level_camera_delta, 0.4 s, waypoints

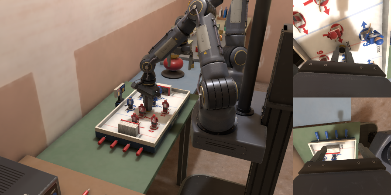R 173 564 1405, 0 100 0, 91 0 -41, 103. L 7 687 1181, 0 100 0, -66 0 75, 18. Base. Camera 746, 0 47 88, 100 0 0

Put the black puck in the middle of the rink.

R500500500 L501503501500500500483 B500500500
